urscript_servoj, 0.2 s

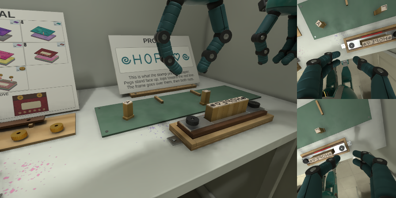R joints 61 115 -44 115 -71 78 -49, 382 -449 952, 1 0 -100, -31 -95 0, 30, tips 0 -24 146, 12 23 146, -12 23 147. L joints 126 7 -77 71 -79 89 -18, 383 -205 952, 0 0 -100, -32 -95 0, 30, tips 0 24 146, 12 -23 147, -12 -23 147. Torso joints 422. Base. Camera 186 -39 991, 84 -39 -38, -42 -91 0
servoj([1.0729, 2.0140, -0.7621, 2.0051, -1.2372, 1.3672, -0.8501]) # right
rq_move(195) # right
set_thumb([0.000, -0.024, 0.146]) # right
set_index([0.012, 0.023, 0.146]) # right
set_middle([-0.012, 0.023, 0.147]) # right
servoj([2.2017, 0.1135, -1.3362, 1.2358, -1.3725, 1.5464, -0.3070]) # left
rq_move(194) # left
set_thumb([0.000, 0.024, 0.146]) # left
set_index([0.012, -0.023, 0.147]) # left
set_middle([-0.012, -0.023, 0.147]) # left
set_torso([0.422])
set_base([0.000, 0.000, 0.0000])

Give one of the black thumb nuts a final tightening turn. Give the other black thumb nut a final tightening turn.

halt
